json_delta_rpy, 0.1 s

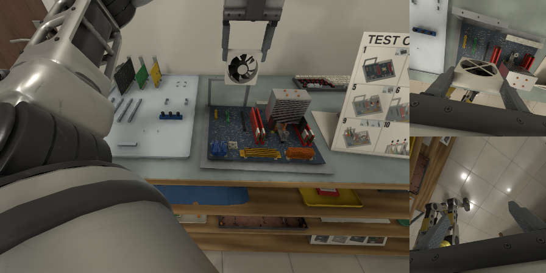R 334 -439 272, 0 0 -100, 0 -100 0, 110. L 457 302 226, 0 1 -100, 69 -72 0, 79. Base. Head 46 45. Camera 96 59 373, 49 51 -70, 72 -69 0

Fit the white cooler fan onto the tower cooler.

{"left": {"position": {"x": 5.0, "y": -23.7, "z": 2.7}, "grip": 0.67}}
